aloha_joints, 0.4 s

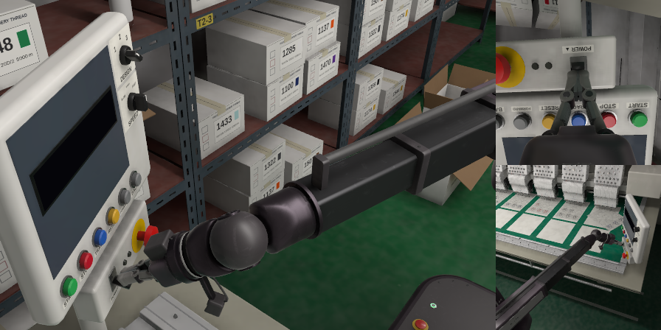R joints -73 173 171 -50 -53 63, 435 867 1048, 76 40 -52, -46 89 0, 0. Torso joints 650. Camera -26 1144 1609, 52 -62 -59, -77 -63 -1
[-1.279, 0.173, 0.171, -0.864, -0.931, 1.104, 0.00, 0.650]

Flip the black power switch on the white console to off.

[-1.277, 0.175, 0.173, -0.837, -0.944, 1.082, 0.00, 0.650]
